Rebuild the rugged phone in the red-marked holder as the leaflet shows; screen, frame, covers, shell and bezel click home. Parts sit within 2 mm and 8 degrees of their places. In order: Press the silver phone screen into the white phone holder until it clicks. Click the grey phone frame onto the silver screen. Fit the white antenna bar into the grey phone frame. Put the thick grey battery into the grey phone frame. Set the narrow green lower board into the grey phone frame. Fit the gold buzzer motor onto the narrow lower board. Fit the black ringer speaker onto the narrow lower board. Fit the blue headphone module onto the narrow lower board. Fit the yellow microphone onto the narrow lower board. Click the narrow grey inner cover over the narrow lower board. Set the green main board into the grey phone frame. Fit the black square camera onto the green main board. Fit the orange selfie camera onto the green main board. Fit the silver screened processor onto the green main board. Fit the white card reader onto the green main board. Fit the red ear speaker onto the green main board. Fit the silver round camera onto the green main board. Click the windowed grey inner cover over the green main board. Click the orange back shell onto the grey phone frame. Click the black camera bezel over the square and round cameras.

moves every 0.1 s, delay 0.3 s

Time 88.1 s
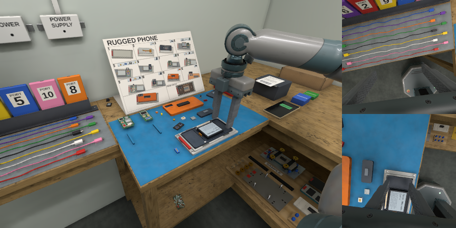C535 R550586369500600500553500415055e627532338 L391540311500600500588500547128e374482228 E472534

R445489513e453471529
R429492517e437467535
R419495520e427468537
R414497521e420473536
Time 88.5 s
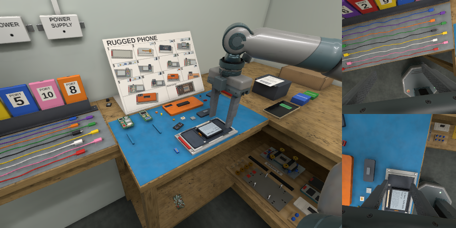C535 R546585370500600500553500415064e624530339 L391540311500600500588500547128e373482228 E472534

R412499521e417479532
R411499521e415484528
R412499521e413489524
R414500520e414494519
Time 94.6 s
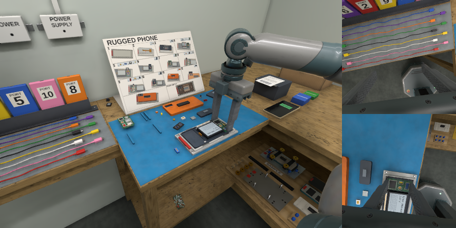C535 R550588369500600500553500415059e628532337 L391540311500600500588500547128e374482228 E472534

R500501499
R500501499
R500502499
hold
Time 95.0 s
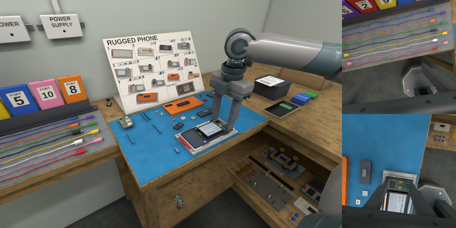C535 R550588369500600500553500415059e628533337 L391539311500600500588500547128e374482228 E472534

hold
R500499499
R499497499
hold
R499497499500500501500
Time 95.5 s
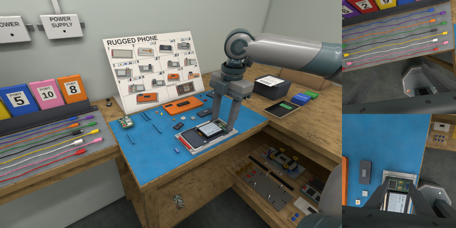C535 R550589369500600499553499415059e628533338 L391540311500600500588500547128e374482228 E472534

R500499499
R500500499
R500501499
R500501499
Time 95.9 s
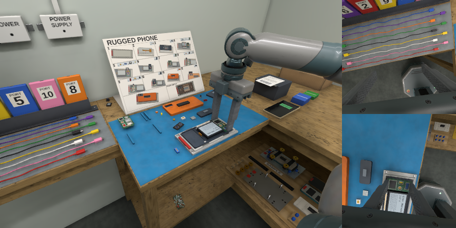C535 R550588369500600500553500415059e628532337 L391539311500600500588500547128e374482228 E472534

R500501499
R500501499
hold
hold
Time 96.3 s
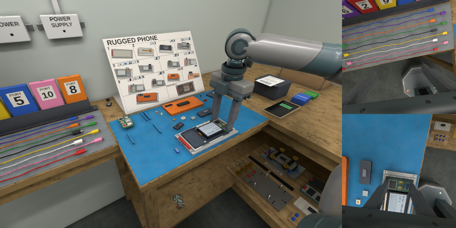C535 R550589369499600499553500415059e628533337 L391539311500600500588500547128e374482228 E472534

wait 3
R500500498
hold
hold
R500500498500500500510
R500500499500500500503
R500499498
R500492499
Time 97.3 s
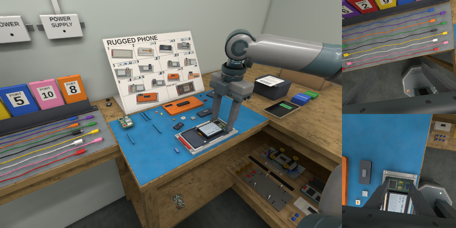C535 R550589369499600500553500415059e628533337 L391540311500600500588500547128e374482228 E472534

R498485500
R485482504
R469483508500500500460e472478518
R448488515500500500460e454469528
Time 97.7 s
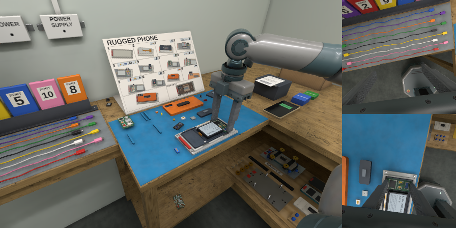C535 R550588369499600499553500415062e628533337 L391540311500600500588500547128e374482228 E472534

R432492520500500499487
R422495524
R419499525501500500500
R427507522
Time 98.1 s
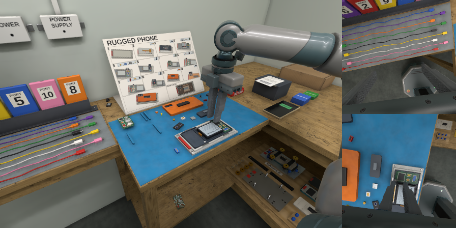C535 R540584372500600499553499415021e621528341 L391540311500600500588500547128e374482228 E472534

R440514517e442493523
R461514511
hold
hold
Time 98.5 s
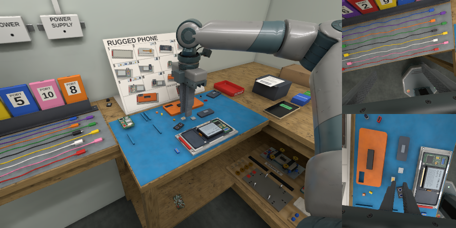C535 R516584380501600499553499415019e599519353 L391540310500600500588500547128e374482228 E472534

hold
R500500499
hold
R500500499500501500500
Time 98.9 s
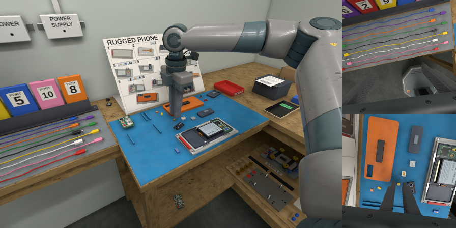C535 R509587382500600500553500415019e590518356 L391540310500600500588500547128e374482227 E472534

R500503499500508500500
R501507499500514500500
R501510499500514500500
R501511499
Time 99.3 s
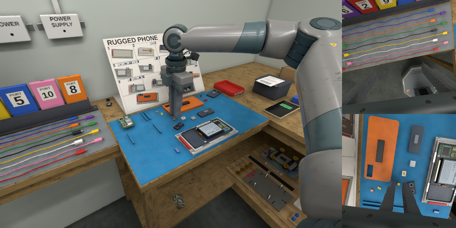C535 R509587382500600500552500415019e590518356 L391540310500600500588500547128e374482228 E472534

R500509499
R500508499
hold
R500503499501500500488
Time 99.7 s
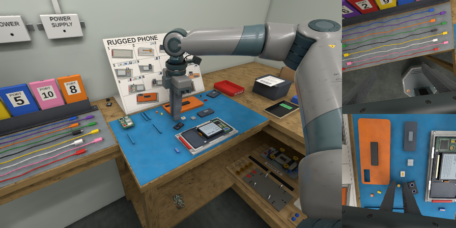C535 R509590382500600500541500409019e590519356 L391540310500600500588500547128e374482228 E472534

hold
hold
R500499499500500500500
hold
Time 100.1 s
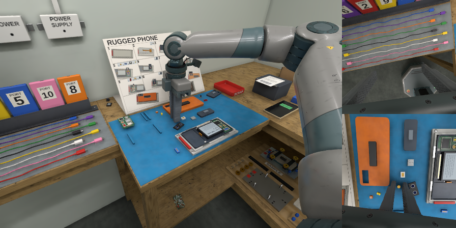C535 R509592382500600500540500408019e590520357 L391540310500600500588500547128e374482228 E472534

hold
R500497499
R500488499500500500497
R503479498
R514473494500499500500e511490492
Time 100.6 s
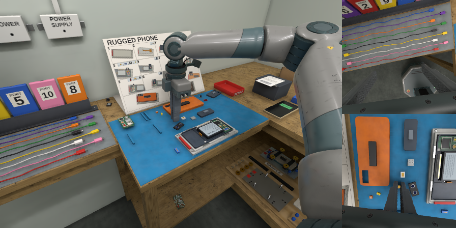C535 R509593382500600500540500408008e590521357 L391540310500600500588500547128e374482228 E472534

R530473489500497500500e526492487
R551478482500495500500
R568485476500493500500
R578492472500492500500
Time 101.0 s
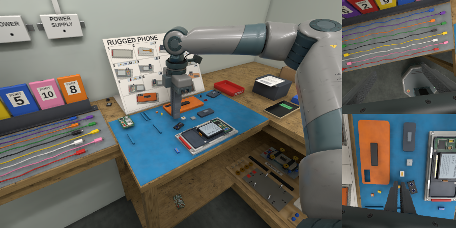C535 R509589382500600500540500408007e591519356 L391540310500600500588500547128e374482227 E472534

R580497471500491499500
R571505473500492499500
R558511478499494499500
R538511485499496499500
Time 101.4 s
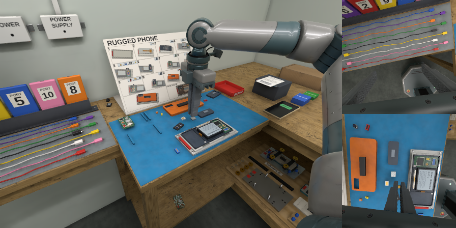C535 R528583375499600500546501411007e609521348 L391540310500600500588500547128e374482228 E472534

hold
hold
R502500498
hold
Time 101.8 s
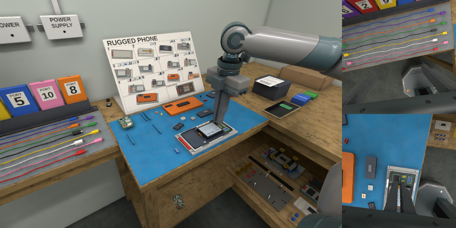C535 R547585368499600500553501415007e626531338 L391540311500600500588500547128e373482228 E472534

hold
hold
hold
R500503499e499498500
R500507499e501499499
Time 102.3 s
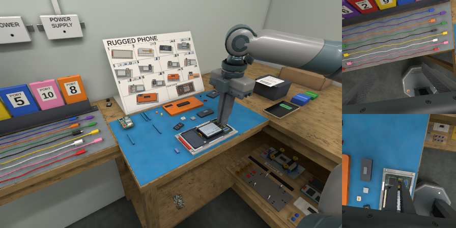C535 R549586368500600500553500415007e627532337 L391540311500600500588500547128e374482228 E472534

R500508499
R500507499
R500505499
hold
R499502499
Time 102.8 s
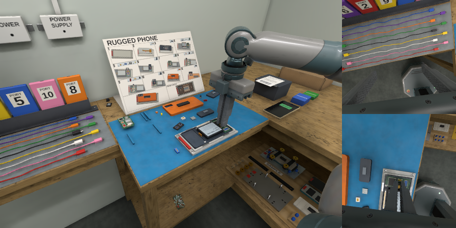C535 R550588368500600500553500415007e628532337 L391540311500600500588500547128e374482228 E472534

hold
hold
R500500499
R500498499
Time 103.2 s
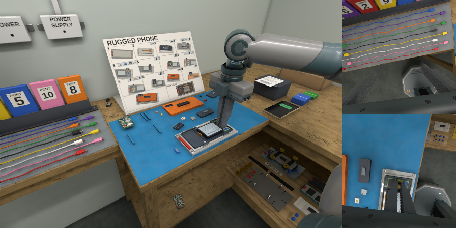C535 R550589368500600500553500415007e628532337 L391540311500600500588500547128e374482228 E472534

hold
hold
hold
R500499499
R500501499
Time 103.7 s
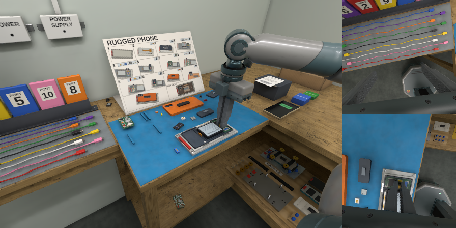C535 R549589368500600500553500415007e628532337 L391540311500600500588500547128e374482228 E472534

R500502499
hold
hold
R499500499
R499498499
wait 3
R500499498
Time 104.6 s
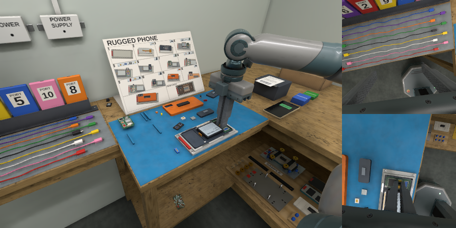C535 R549589368500600500553500415007e628532337 L391540311500600500588500547128e374482228 E472534

R500501498
R500502499
hold
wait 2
R500500499500500500504
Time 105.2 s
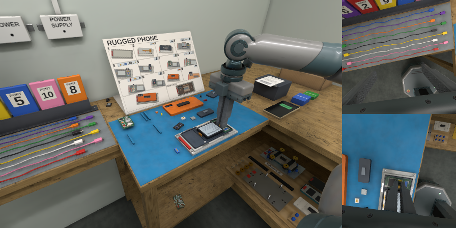C535 R549589368500600500553500415007e628532337 L391540311500600500588500547128e374482228 E472534

hold
R500496499
R500488499
R492483500501498499500
R477481502503495497500
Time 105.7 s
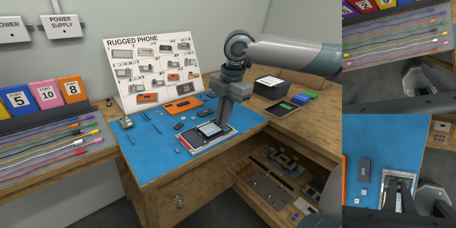C535 R549589368500600500553500415011e628532337 L391540311500600500588500547128e374482228 E472534

R457485505504490495519
R437489509506486493500e435459534
R422493512507484491500
R414495513508483491500
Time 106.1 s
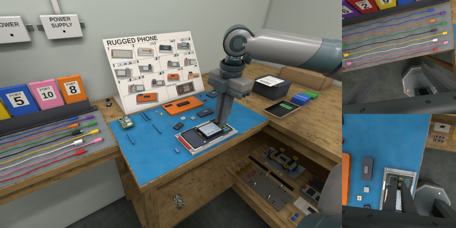C535 R548586368500600500554500416011e625530339 L391540311500600500588500547128e373482228 E472534

R411497513509482492500
R410498514509482493500e402476527
R410498515509482494500e401480520
R409498517509483494500e401484513
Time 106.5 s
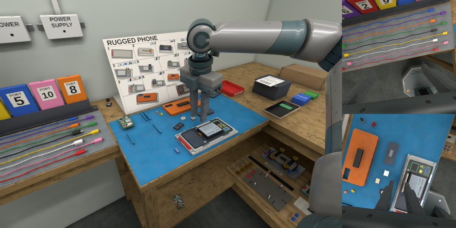C535 R526583372509599508567499426030e603517350 L391540311500600500588500547128e374482228 E472534

R409498518510482494500e402490508
R409499520511482494500e404495502
R410498522512481495500e408499497
R410498525512480495500e411504493
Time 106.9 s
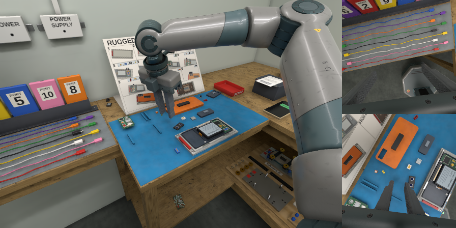C535 R498582377515597519580499440030e573510357 L391540310500600500588500547128e374482228 E472534

R411497529513479496500e416507489
R412498534515477496500e421511486
R418497543518474497500e434513487
R427497554520470498500e451516491
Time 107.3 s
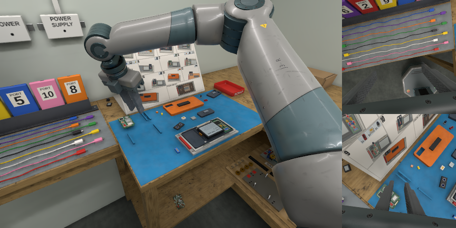C535 R470582384517593533590499457030e543508357 L391540310500600500588500547128e374482228 E472534

R446500560521470499500e475517499
R472509559519472500500e500518508
R492512547515479500500
R502509530510487501500
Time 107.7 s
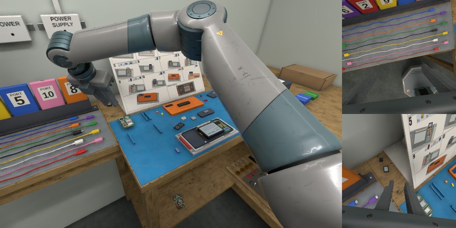C535 R443582396510586551598499482030e521511353 L391540310500600500588500547128e374482228 E472534

hold
hold
hold
hold
